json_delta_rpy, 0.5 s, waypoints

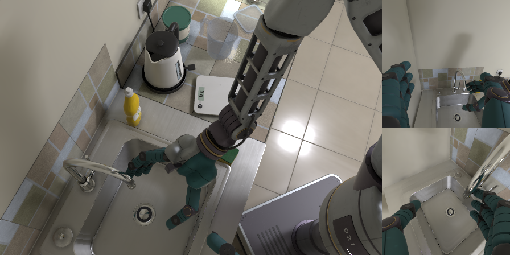R 667 -349 1138, 72 14 -68, 19 -98 1, 155, tips 0 -93 232, 37 91 234, 0 90 235, -37 90 235. L 687 -74 1451, 60 -80 -7, -80 -60 2, 202, tips 0 120 232, 37 -117 234, 0 -117 234, -37 -117 234. Camera 682 -131 2204, -17 -33 -93, -92 39 3

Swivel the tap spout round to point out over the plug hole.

{"right": {"position": {"x": 13.1, "y": 26.0, "z": 0.4}, "rotation": {"roll": 0.0, "pitch": 0.1, "yaw": 2.5}, "thumb": {"thumb_x": 0.0, "thumb_y": 0.8, "thumb_z": -0.2}, "index": {"index_x": 0.0, "index_y": -2.4, "index_z": 0.5}, "middle": {"middle_x": 0.0, "middle_y": 0.8, "middle_z": 0.1}, "ring": {"ring_x": 0.0, "ring_y": 0.8, "ring_z": 0.1}}, "left": {"position": {"x": -0.1, "y": 0.0, "z": -0.1}, "rotation": {"roll": -0.1, "pitch": 0.0, "yaw": 0.0}}}
